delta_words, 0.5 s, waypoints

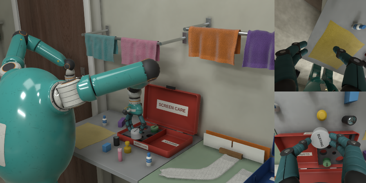R -33 739 1662, 0 100 0, -75 0 66, 47, tips 0 -33 145, 12 31 146, -12 32 146. L -407 692 1964, 1 100 1, 96 0 -26, 70, tips 0 44 146, 12 -43 147, -12 -43 147. Base. Camera 846, -1 31 95, 100 4 0

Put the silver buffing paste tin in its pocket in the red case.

R right 6 down 31 away 167 tipaway 0 close 15t500511497i500491498m500490498 L right 0 close 1t500500500
